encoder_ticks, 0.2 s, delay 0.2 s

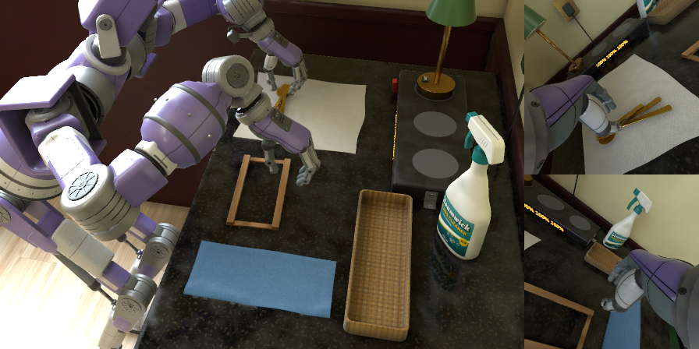R joints 138 52 -74 110 -104 92 -124, 543 -181 140, 0 0 -100, 100 1 0, 38, tips 15 21 124, 21 73 125, 4 73 125, -12 74 122. L joints 112 67 -55 137 70 -94 63, 449 209 52, -1 1 -100, -100 2 1, 28, tips 15 -24 125, 20 -67 125, 4 -67 125, -12 -67 122. Torso joints 296. Base. Camera 710 -1048 909, -18 73 -66, 97 24 0
3623,2638,1205,3304,864,3096,635,38,15,21,124,21,73,125,4,73,125,-12,74,122,3317,2812,1425,3611,2840,975,2760,28,15,-24,125,20,-67,125,4,-67,125,-12,-67,122,296,0,0,2048

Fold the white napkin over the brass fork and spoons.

3602,2440,1169,3230,793,3106,758,37,15,21,124,21,73,125,4,72,124,-12,74,122,3312,2804,1438,3444,2834,1025,2613,38,15,-20,124,20,-73,125,4,-74,125,-12,-74,122,296,0,0,2048
